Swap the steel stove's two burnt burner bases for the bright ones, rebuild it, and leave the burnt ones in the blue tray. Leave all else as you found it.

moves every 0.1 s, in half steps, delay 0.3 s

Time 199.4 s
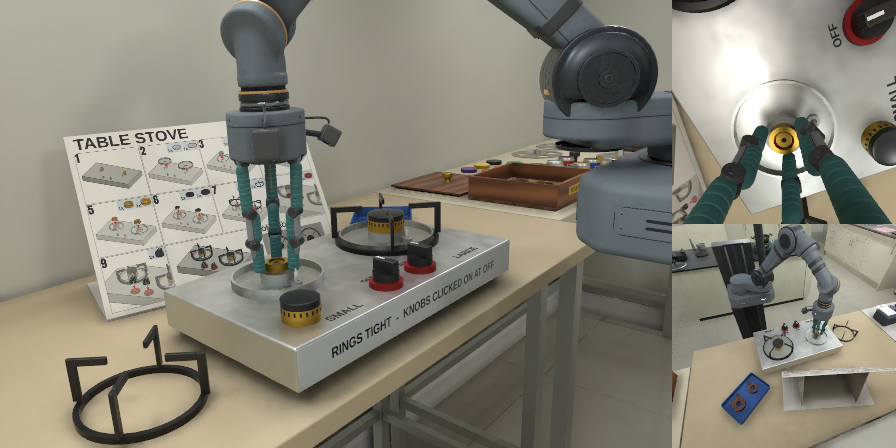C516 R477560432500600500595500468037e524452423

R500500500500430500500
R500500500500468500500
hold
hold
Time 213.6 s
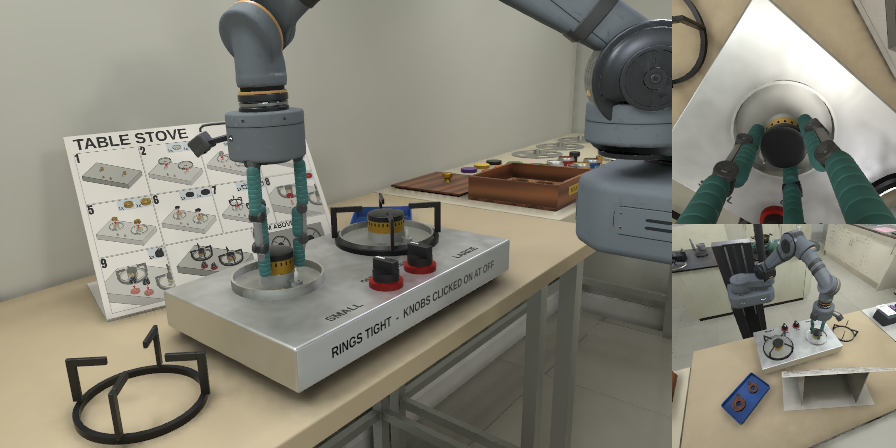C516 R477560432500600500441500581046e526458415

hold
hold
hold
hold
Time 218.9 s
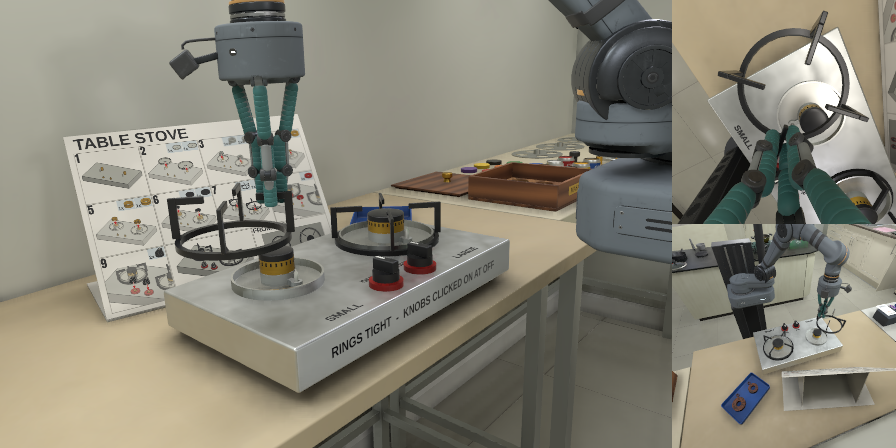C516 R480535422500600500413500550011e536446410

R507542510
R503524500
hold
hold
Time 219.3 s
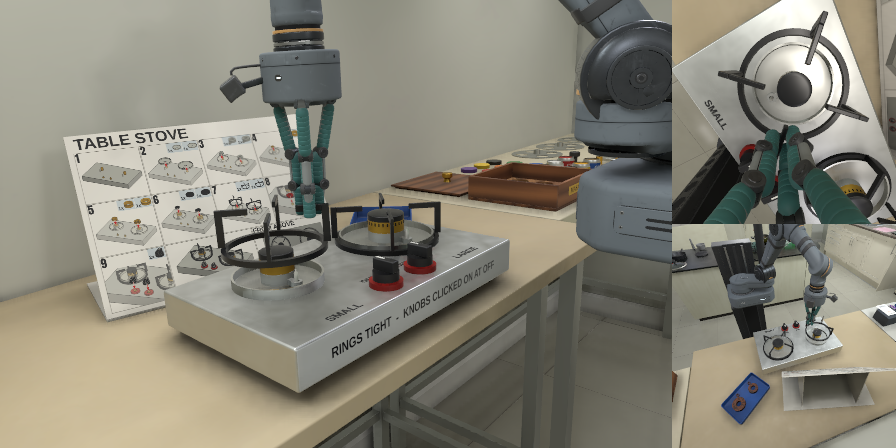C516 R489544433501600500413501550011e539445415

hold
R498506501
R497516502
R498520501
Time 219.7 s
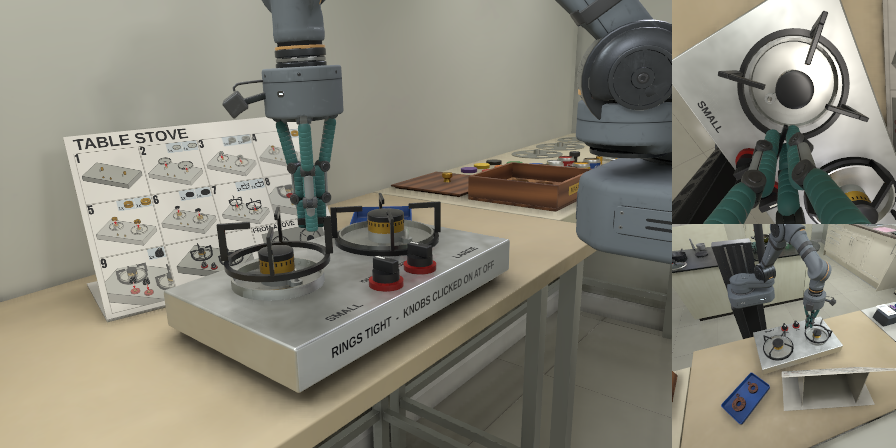C516 R490547433501600500413501550011e538446415

R498520501
R500518500
R500516500
R503512500
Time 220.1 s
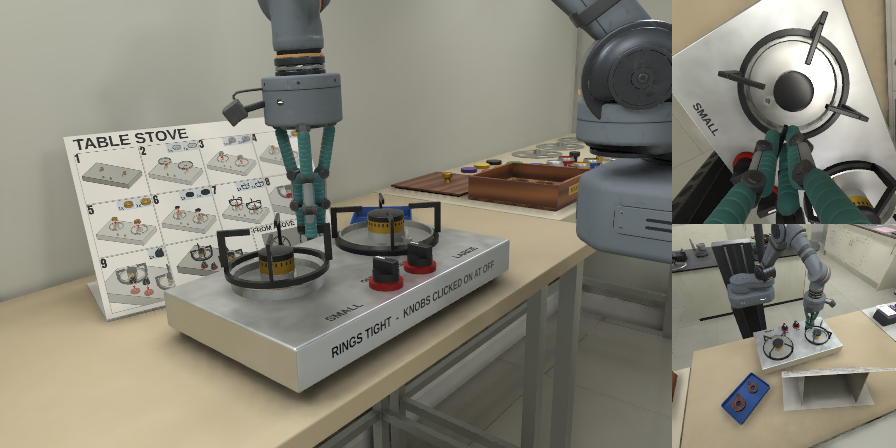C516 R489550433501600500413501550011e536447415

R503508500
hold
R502500499500500500500
R500500500
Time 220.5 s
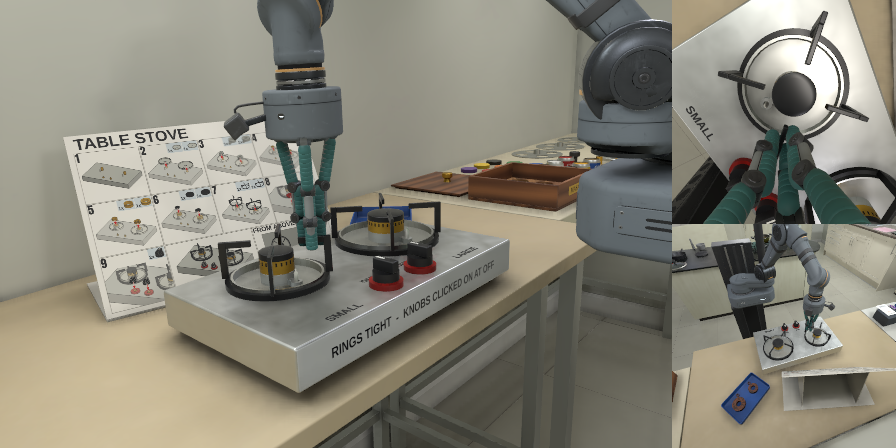C516 R489554433501600500413501550011e535448416

hold
R500502500500500500516
hold
hold
hold
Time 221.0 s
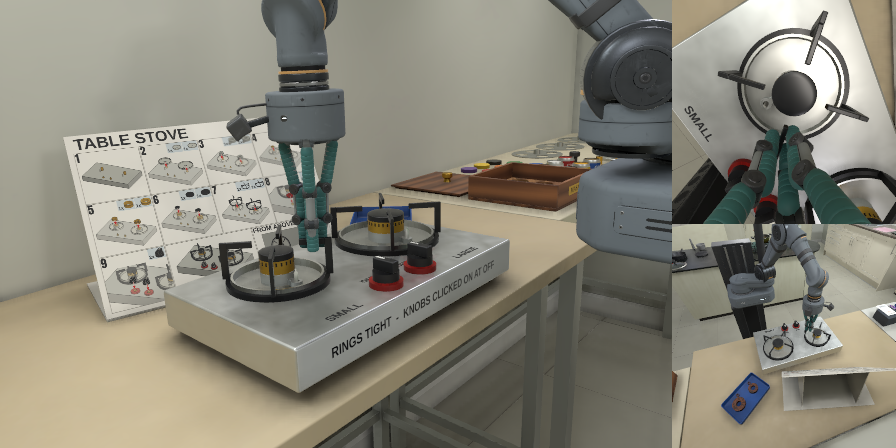C516 R490555433500600500413500550010e535448416

hold
hold
hold
hold
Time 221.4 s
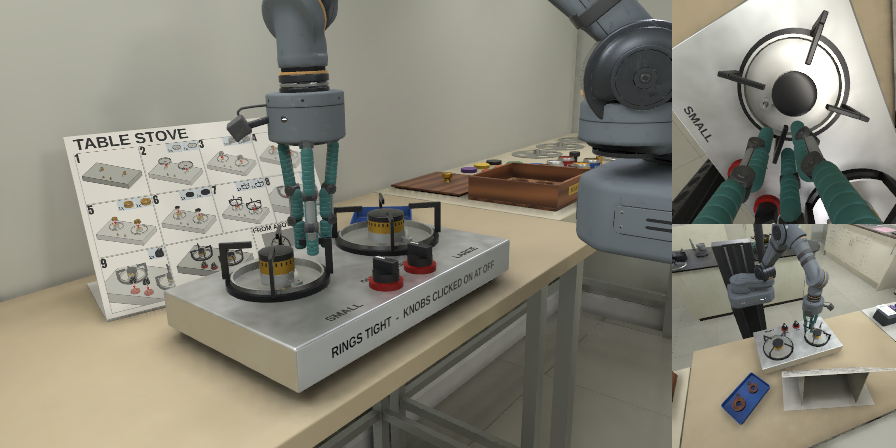C516 R489555433500600500413500550027e535448416

R500492500
R500484500
R500480500
R502474499500500500540
R505452494500500500540
R512430489500500500540
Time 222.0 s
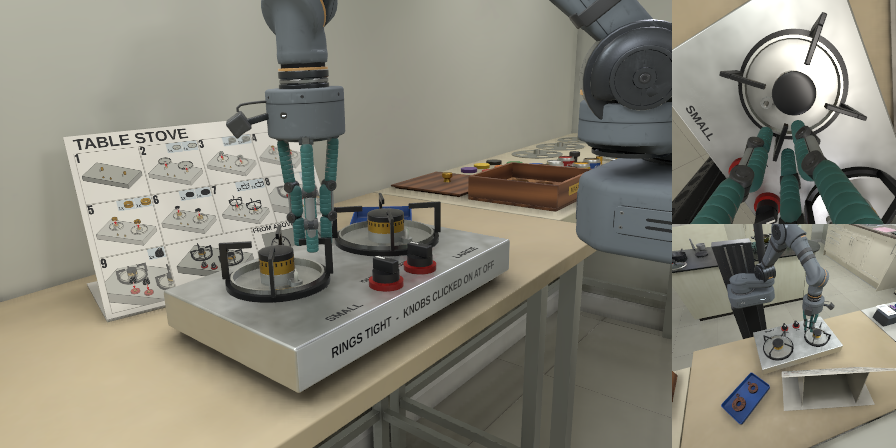C516 R490553433500600500413500550027e536447415

R519416482500500497540
R522414480500500497540
R518430480499498498535
R512452486
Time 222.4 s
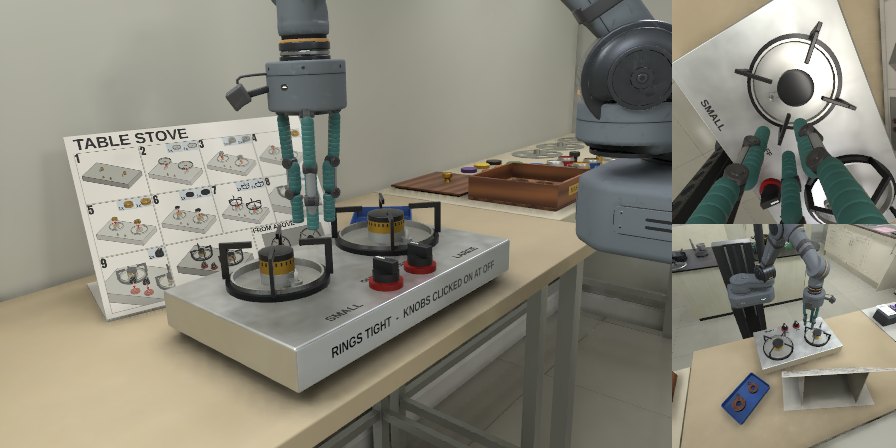C516 R491543432499600500413499550037e541443414

R508476494
hold
hold
hold
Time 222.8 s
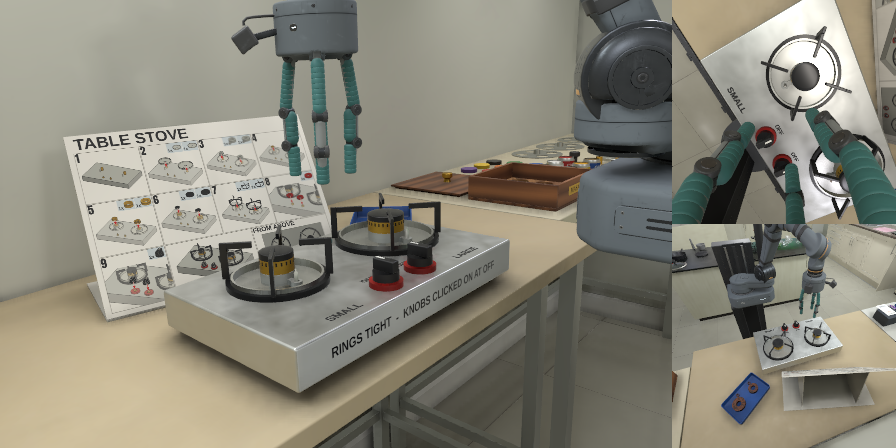C516 R495528428500600500413500549072e549438410

hold
hold
hold
hold
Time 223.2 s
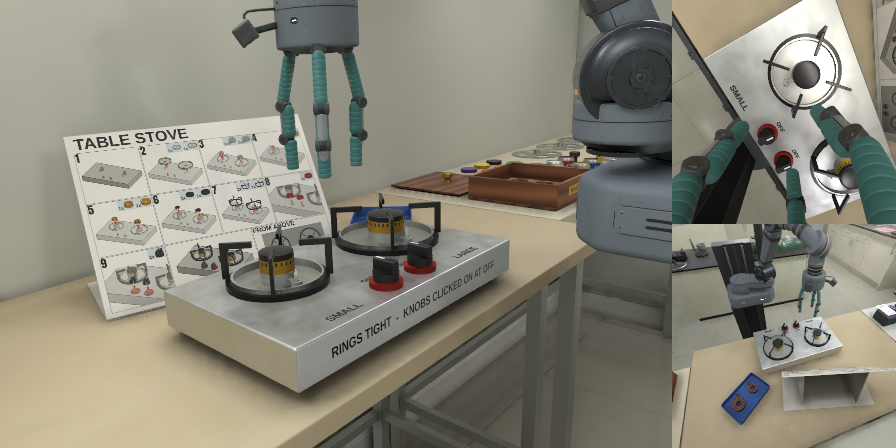C516 R495527428500600500413500549081e549438410

hold
hold
hold
hold
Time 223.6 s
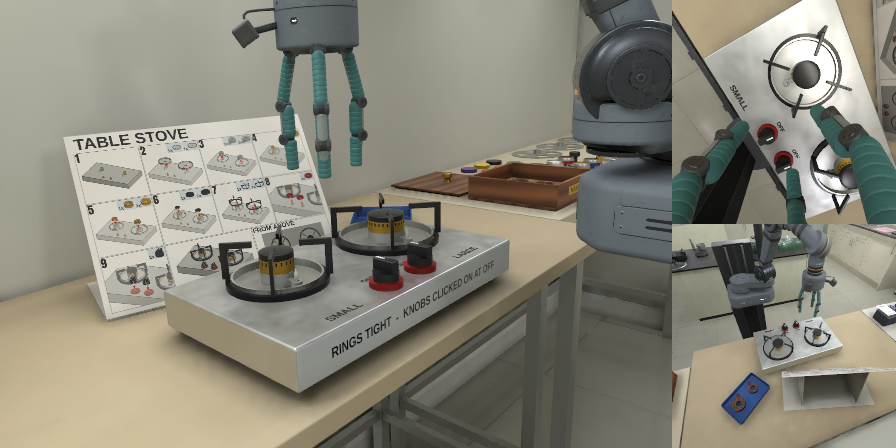C516 R495527428500600500413500549081e549438411

hold
hold
hold
hold
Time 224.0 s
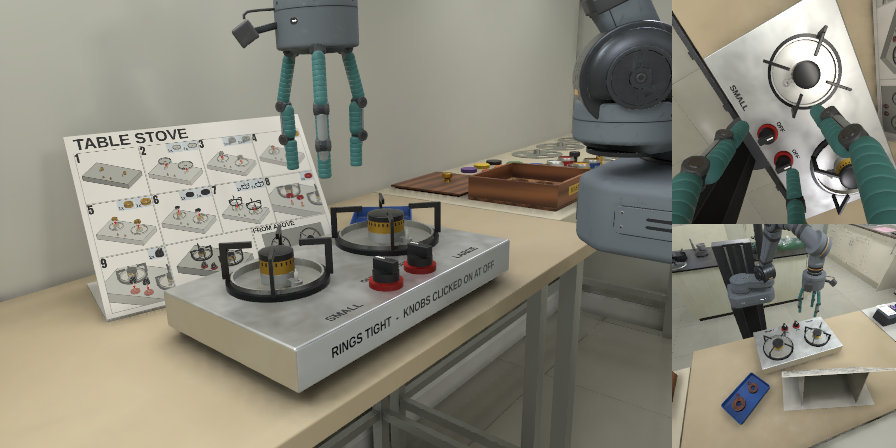C516 R495527428500600500413500549081e549438411

done
